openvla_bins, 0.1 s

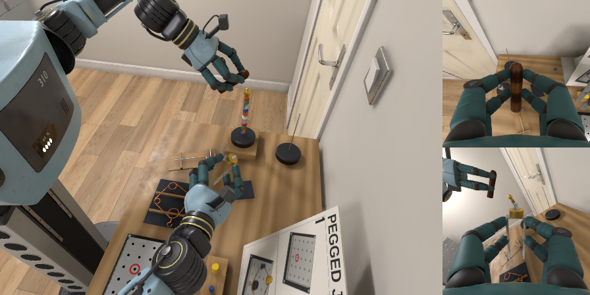R 3 46 584, 30 -63 72, 80 58 17, 24, tips 19 -21 130, 19 20 130, -19 20 130, -19 -20 130. L 32 -162 648, 72 50 48, -13 78 -61, 14, tips 19 15 129, 19 -15 129, -19 -14 129, -19 14 129. Base. Camera 699, 1 -65 -76

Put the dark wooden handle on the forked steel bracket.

128 128 128 128 128 128 22 128 128 128 128 128 128 128 128 128 128 128 128 133 143 111 126 135 122 0 128 128 128 128 128 128 128 128 128 128 128 128 128 128 128
